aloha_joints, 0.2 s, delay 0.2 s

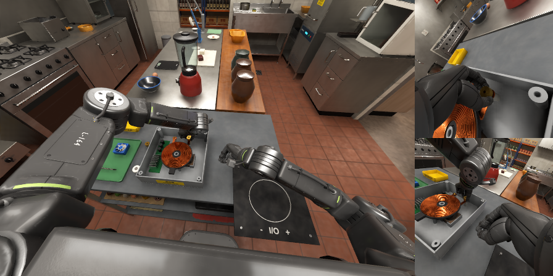R joints 32 40 -56 135 28 -74 73, 399 -23 152, -6 43 -90, 99 16 1, 0, tips 13 36 102, 20 42 105, 4 41 105, -8 35 51, -18 34 46. L joints 87 19 -121 83 61 -80 133, 565 148 59, -1 -1 -100, -54 -84 1, 17, tips 14 -25 104, 19 -55 105, 5 -54 104, -8 -36 47, -18 -35 43. Torso joints 820. Base. Head 6 51. Camera 128 7 624, 62 6 -78, 10 -99 0
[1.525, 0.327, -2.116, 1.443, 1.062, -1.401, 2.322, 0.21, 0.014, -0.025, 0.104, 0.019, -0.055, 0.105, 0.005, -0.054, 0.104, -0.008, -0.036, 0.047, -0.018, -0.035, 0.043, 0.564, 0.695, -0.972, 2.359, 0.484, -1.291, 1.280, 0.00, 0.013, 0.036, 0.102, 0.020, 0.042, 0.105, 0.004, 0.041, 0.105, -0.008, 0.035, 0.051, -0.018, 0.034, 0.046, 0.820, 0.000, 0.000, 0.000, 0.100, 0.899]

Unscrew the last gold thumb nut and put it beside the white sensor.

[1.598, 0.093, -2.344, 1.130, 1.590, -1.432, 2.601, 0.03, 0.018, -0.044, 0.097, 0.018, -0.043, 0.101, 0.004, -0.047, 0.101, -0.008, -0.036, 0.047, -0.018, -0.034, 0.044, 0.565, 0.693, -0.972, 2.359, 0.485, -1.292, 1.280, 0.00, 0.014, 0.037, 0.102, 0.020, 0.040, 0.104, 0.004, 0.040, 0.104, -0.008, 0.035, 0.051, -0.018, 0.034, 0.046, 0.820, 0.000, 0.000, 0.000, 0.100, 0.899]
